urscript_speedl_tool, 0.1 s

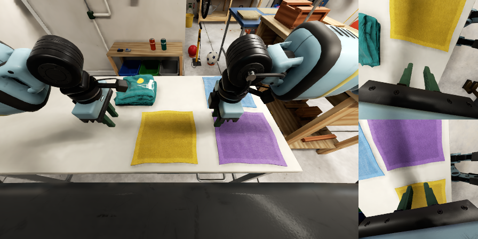R 127 331 235, 0 100 7, 0 7 -100, 29. L -227 331 234, 0 100 8, 1 8 -100, 29. Base. Head 0 55. Camera 1304, 0 82 57, 100 0 0

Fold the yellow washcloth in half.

speedl(in_tool([0.000, 0.000, 0.000, 0.00, 0.00, 0.00]), a=5) # right
rq_move(188) # right
speedl(in_tool([0.000, 0.000, 0.000, 0.00, 0.00, 0.00]), a=5) # left
rq_move(188) # left
set_base([-0.028, -0.074, 0.03])
set_head([0.00, 0.00])
